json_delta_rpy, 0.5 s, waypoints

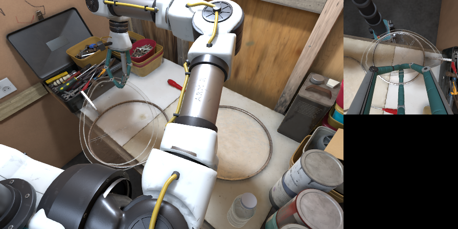R 493 155 244, -28 9 -96, 66 74 -13, 0, tips 0 -3 199, 5 2 199, -6 6 199. Base. Camera 9 -254 761, 59 25 -77, 32 -94 -6

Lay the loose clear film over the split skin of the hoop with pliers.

{"arm": {"position": {"x": 78.3, "y": -13.6, "z": -163.2}, "rotation": {"roll": -2.6, "pitch": -13.3, "yaw": 0.0}, "grip": 0.10, "thumb": {"thumb_x": 0.0, "thumb_y": 15.6, "thumb_z": -6.9}, "index": {"index_x": -21.7, "index_y": -11.9, "index_z": -10.3}, "middle": {"middle_x": 19.8, "middle_y": -13.7, "middle_z": -10.3}}, "base": {"forward": 0.0, "left": -0.2, "turn_left": 0.0}}
